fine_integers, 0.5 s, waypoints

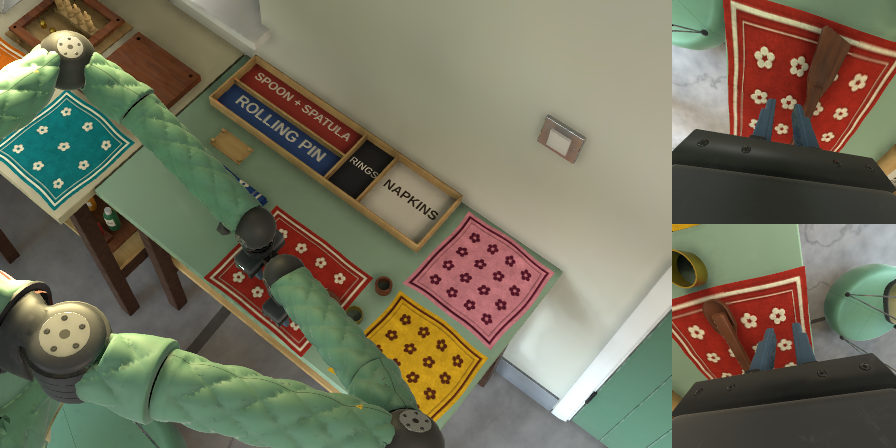R 440 -429 53, 0 0 -100, -97 26 0, 24. L 516 -326 53, 2 -1 -100, 96 -27 2, 24. Base. Camera -161 -813 1809, 43 19 -88, 42 -91 0
43975,-42922,5313,19112,-24922,18,2408,51645,-32571,5295,24829,18923,240,2417,0,0,0

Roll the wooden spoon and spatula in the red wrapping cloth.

43810,-42398,3772,19078,-24968,83,2408,47553,-30463,4517,24748,18902,392,2418,0,0,0
